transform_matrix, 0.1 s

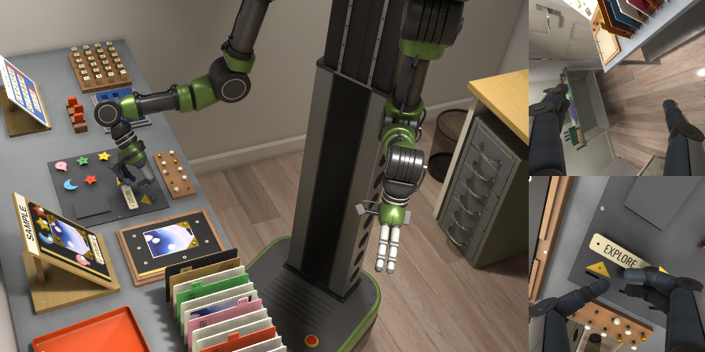R 415 -388 37, 2 7 -100, 10 -99 -7, 17, tips 0 -18 129, 12 17 130, -12 17 131. L 405 373 261, 69 32 -65, -59 -28 -76, 126, tips 0 75 145, 12 -74 147, -12 -74 147. Base. Camera 1414 687 1434, -62 -40 -68, -60 80 8
right matrix: 0.995 0.096 0.015 0.415 0.094 -0.993 0.069 -0.388 0.022 -0.067 -0.998 0.037; gripper: 0.017; thumb: 0.000 -0.018 0.129; index: 0.012 0.017 0.130; middle: -0.012 0.017 0.131
left matrix: 0.420 -0.589 0.690 0.405 -0.907 -0.275 0.317 0.373 0.003 -0.760 -0.650 0.261; gripper: 0.126; thumb: 0.000 0.075 0.145; index: 0.012 -0.074 0.147; middle: -0.012 -0.074 0.147
base: 0.000 0.000 0.000

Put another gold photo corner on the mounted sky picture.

right matrix: 0.995 0.103 0.002 0.405 0.103 -0.991 0.080 -0.450 0.010 -0.079 -0.997 0.032; thumb: 0.000 -0.017 0.129; middle: -0.012 0.016 0.131
left matrix: 0.421 -0.589 0.690 0.405 -0.907 -0.275 0.318 0.373 0.002 -0.759 -0.651 0.261
